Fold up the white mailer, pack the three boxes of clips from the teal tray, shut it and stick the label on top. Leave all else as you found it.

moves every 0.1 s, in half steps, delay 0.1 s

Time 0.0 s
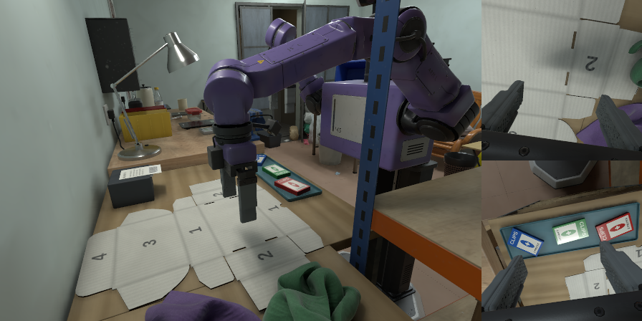C520 R532534455500600500533500406094e546477538 L495563357500600500533500406094e573490382

hold
R500496500 L500494500
R500484500e500484500 L500484500e500484500
R500466500e500466500 L500466500e500466500
R500448500e500450500 L500448500e500450500
R502436500e502444500 L502436500e502444500
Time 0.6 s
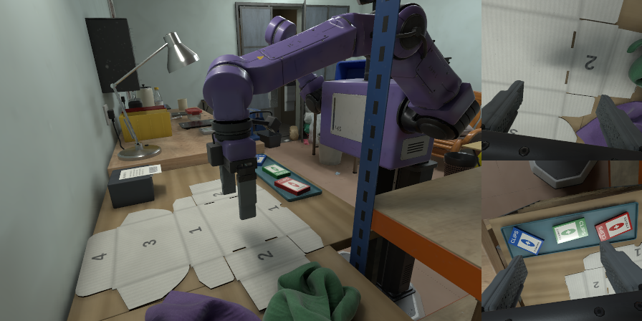C520 R532530455500600500533500406094e546472538 L495559357500600500533500406094e573486382

R502436500e502444500 L500436500e502444500
R500440500e502446500 L500440500e502446500
R500448500e500448500 L500448500e500448500
R500448500e500448500 L500450500e500448500
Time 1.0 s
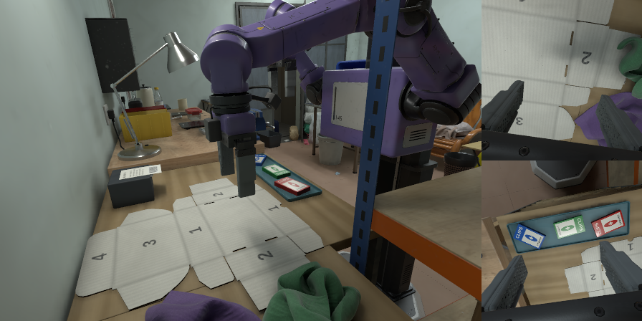C520 R532519455500600500533500406094e547462538 L495548357500600500534500406094e574476382

R500450500e500448500 L500450500e500448500
R500452500e500448500 L502452500e500448500
R500462500e496450500 L502460500e498450500
R500476500e496466500 L500476500e498466500
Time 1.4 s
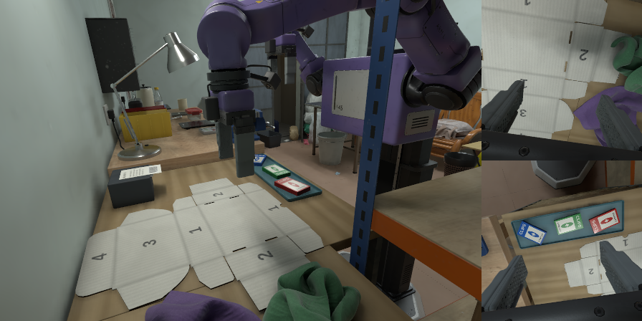C520 R532511455500600500533500406094e547453538 L495540357500600500534500406094e573467382

hold
hold
hold
hold
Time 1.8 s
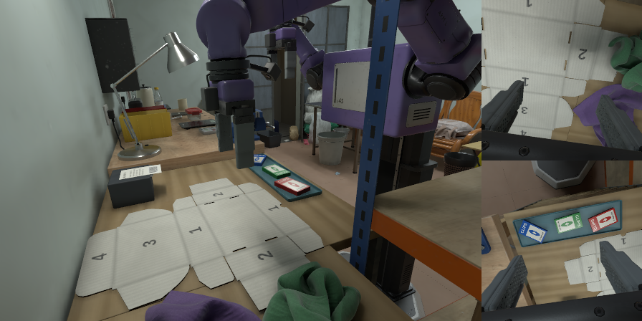C520 R532509455500600500533500406094e546451538 L495538357500600500533500406094e573465382

hold
R474500493497504514460e490508502
R443498485491510530460e478516503
R411494472484514547460e478516501
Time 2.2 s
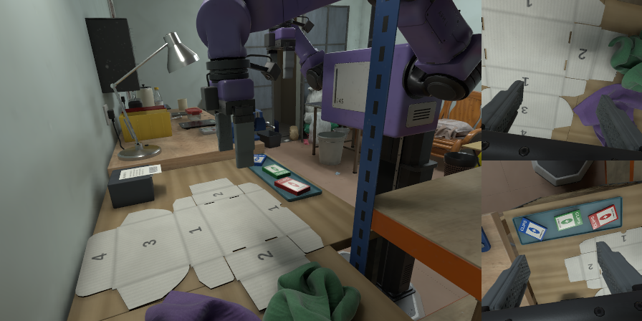C520 R528509454493600498531500405056e545453538 L495538357500600500533500406094e573465382

R390484463479516559460e490506498
R367464446467516574460
R357440432458512586483
R364416418450502590500
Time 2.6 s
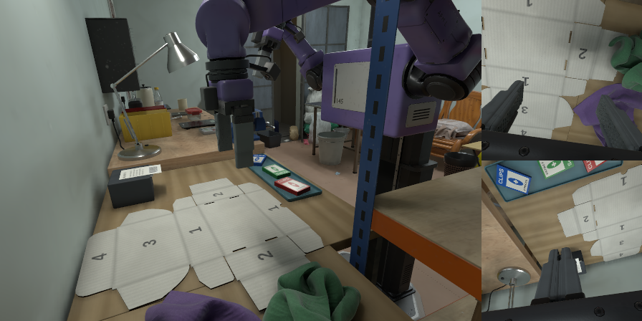C520 R507504446454587485523495403000e544453537 L495538357500600500533500406094e573465382

R386396407446492589500
R421380393444474583500
R459372382443458579500
R508384372449438568500
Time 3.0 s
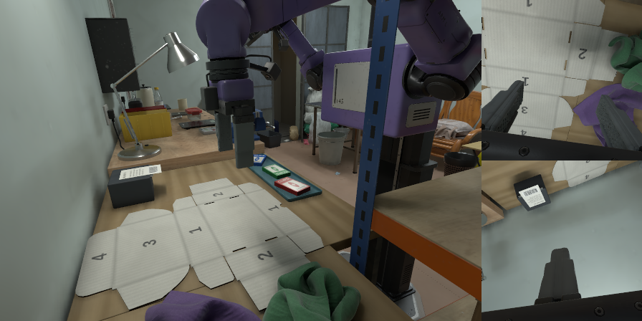C520 R490482426423540451544478413000e544453536 L495538357500600500533500406094e573465382

R554408367461422558500
R597458380484408545500
R622508398508406534500
R617550435525418523500
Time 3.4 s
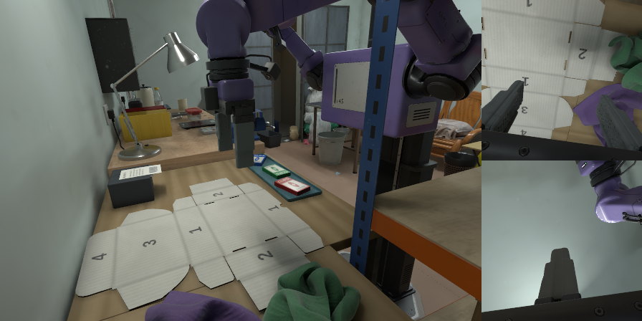C520 R503475407446518418582486444000e537457536 L495538357500600500533500406094e573465382

R601572465535434514500
R585582486540446510500e603420465
R570578499538454508500e665390435
R553564512534464506500e653410437
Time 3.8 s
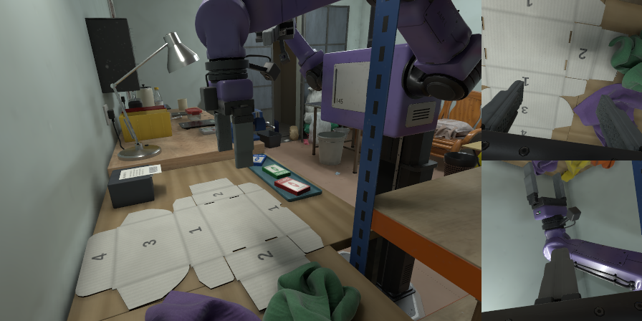C520 R519489403477535409597502476000e550448531 L495538357500600500533500406094e573465382

R543556520530470505500e594454458
R541562524532470503500e541482478
R539570530534470502500e515494485
R542590550546464504500e507496488
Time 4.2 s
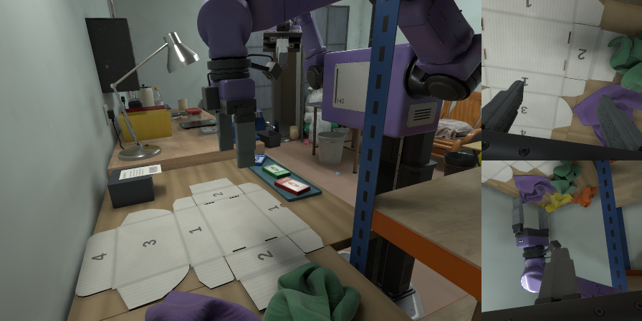C520 R527501407494553415600508497000e562442526 L495538357500600500533500406094e573465382

R545614574562462505500e505498488 L504502504500500500486
R537626602574464507500e504498490 L519510517
R520624623578468509500e503498488 L536520538
R500610644581474510500e502498492 L557536568
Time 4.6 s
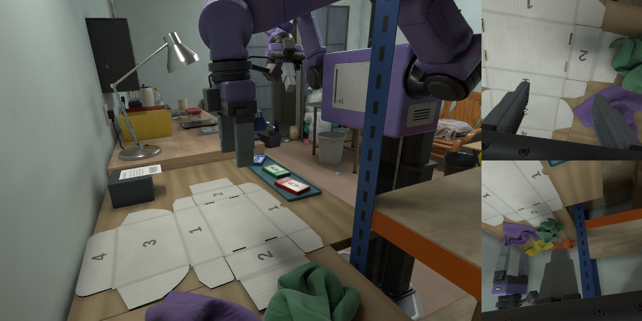C520 R533519421505580440598508520000e563441524 L497540359500600500533500406080e575463383

R487596655581480510500e502498492 L574546591
R481574649577486511500e500500492 L589556602
R478552633567490511500e500500492 L593558608
R479530605554494510500e500500494 L595560608
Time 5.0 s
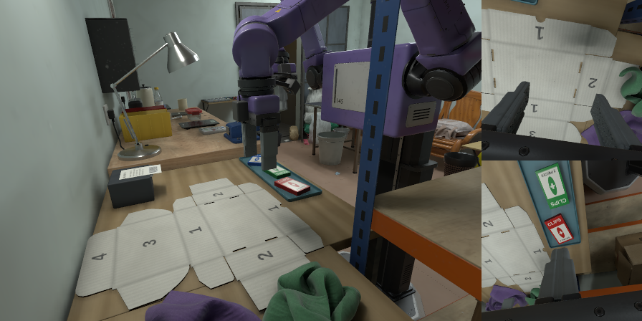C520 R530534450503599485595502533000e563441523 L513550378499600499533500406080e583453392

R482518579540496508500e500500496 L595560608
R488508547524498505500e500500496 L595560608
L591558604
L578548589
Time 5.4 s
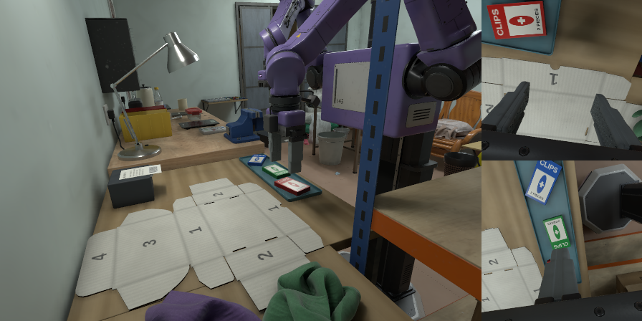C520 R528536458500600500594500534000e563441523 L527559394499600499534500406080e589448402

R502500500 L561538567
L536522538
hold
L504502506
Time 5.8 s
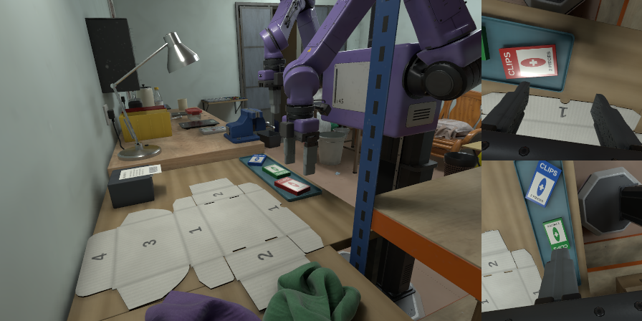C520 R528536458500600500594500534000e563441523 L535564403500600499534500406080e592446407

hold
hold
L500500500
R502500500e469512521
Re438526541
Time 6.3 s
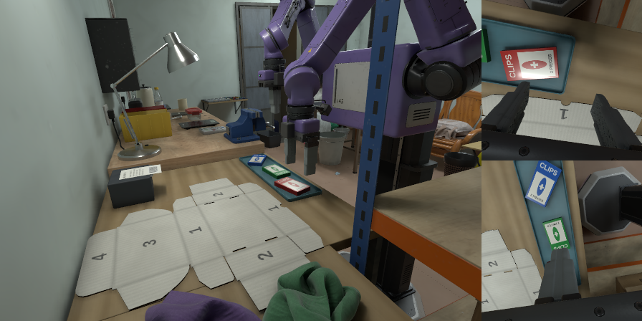C520 R528536458500600500594500534000e562442524 L536564403500600500533500406080e591446407

R500502500e416542554
Re410552554
Re412562550
Re414568546
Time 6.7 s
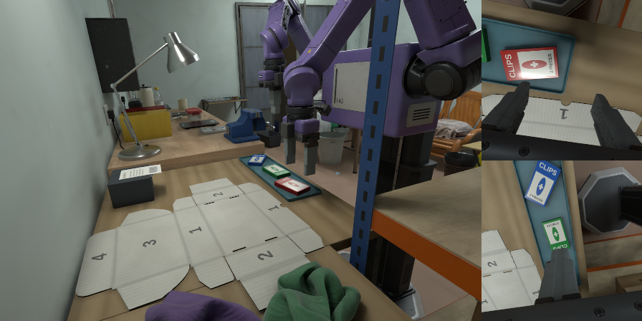C520 R528536458500600500594500534000e547450533 L535564403500600500533500406080e591446407

Re424568537
Re447550524
R498500500
hold
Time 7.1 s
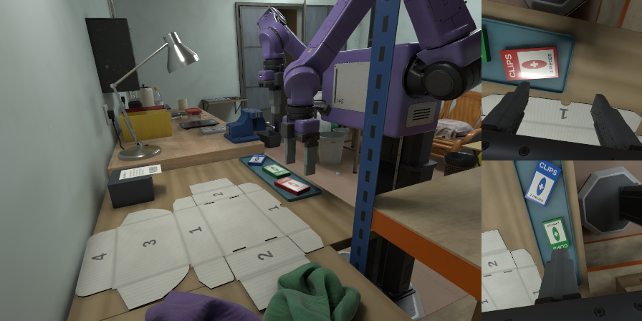C520 R528536458500600500594500534000e537459538 L535564403500600500533500406080e591446407

hold
hold
B498500500
B491500500
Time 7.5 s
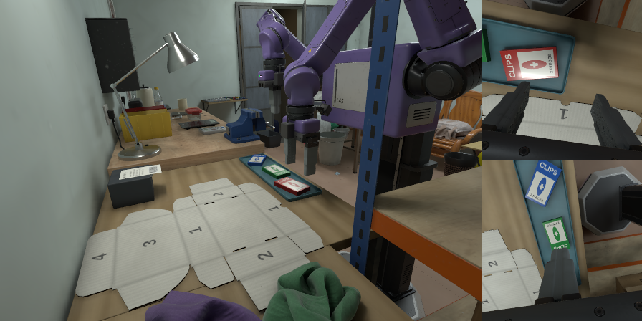C520 R528536458500600500594500534000e537459538 L536564403500600500533500406080e592446407

B479500500
B467500500
B457500500
B448500500
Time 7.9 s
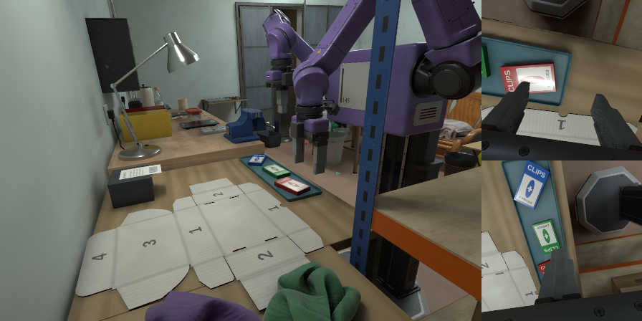C520 R542536463501600500594500534000e548459542 L550564408500600500533500406080e603446411

B441500500
B436500500
B434500500
B433500500
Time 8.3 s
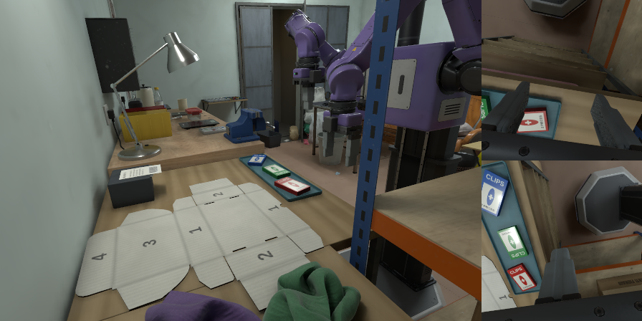C520 R565536471500600500594500534000e573459551 L572564416500600500533500406080e628446420

B434500500
B437500499
B443500499
B450500500
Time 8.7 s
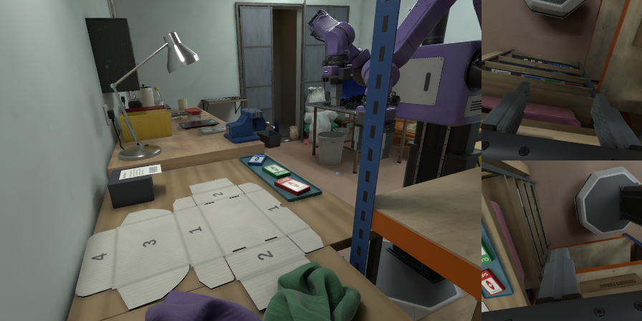C520 R593536481500600500594500534000e599459561 L600564427500600500533500406080e653446429

B459500500
B470500500
B482500500
B494500499
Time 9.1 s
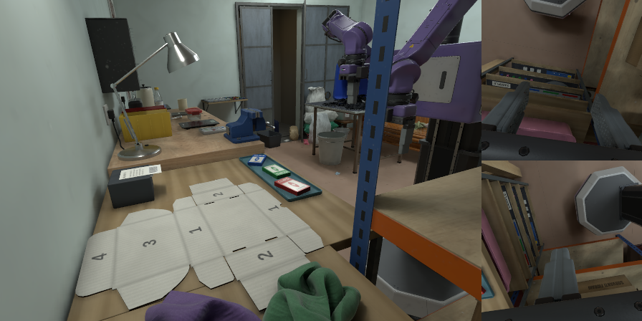C520 R604536485500600500594500534000e612459565 L611564430499600500533500406080e666446434

B506500493
B518500481
L494502500 B529499467
B539498454
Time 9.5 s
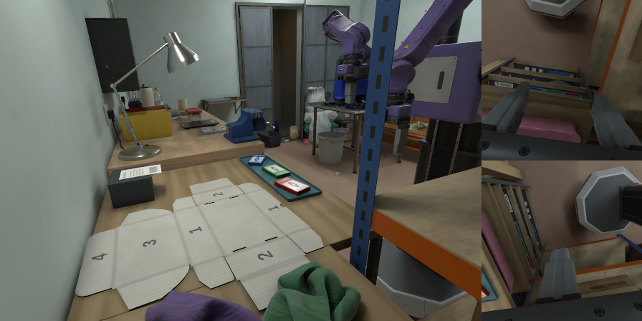C520 R597536487500600500596500529000e609459567 L602564432499600500529500404080e657446433

R494502502 B549498445
B557497438
R496502502 B562496430
L496502502 B565495425
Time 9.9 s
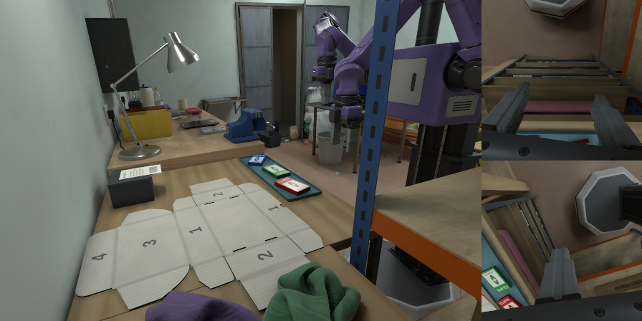C520 R575536500500600500599500511000e602459576 L569564445500600500510500401080e624446436

B567495425
B567495426
B565496428
B561496433
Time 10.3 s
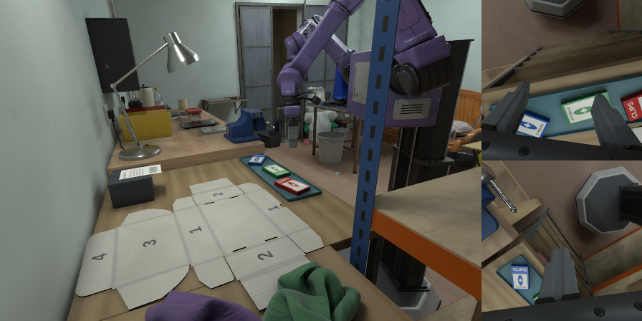C520 R551536521500600500599500488000e595459589 L534564469500600500488500401080e586447447

B554497440
R504498500 B545497449
B535498460
L506496498 B525499473
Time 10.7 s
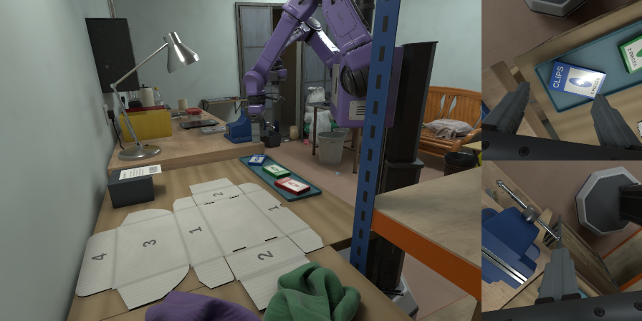C520 R538536538500600499596499473000e592459599 L512565490500600500472500404080e560447460

B514499487
R504498494 L504498492 B504499498
L504498494 B500499508
R504498496 B500499518
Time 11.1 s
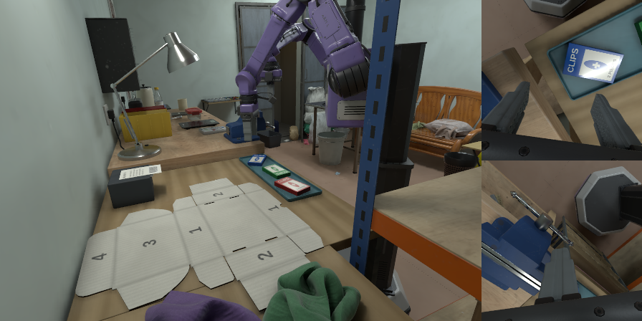C520 R535536540500600499596500472000e590459600 L509564491500600500471500404080e556447461

B502499528
B503499539
R496500498 L496502498 B504499549
L500500496 B505500557
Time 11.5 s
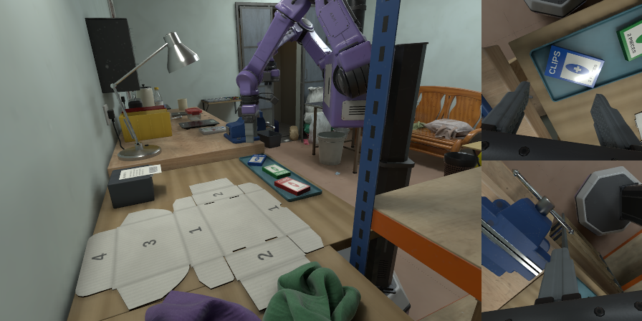C520 R529536531500600499598500482000e577459596 L509564480500600500482500402080e559446455

R502498496 B505500564
B505500571
L500500498 B506500576
L500500498500498500500 B507500580
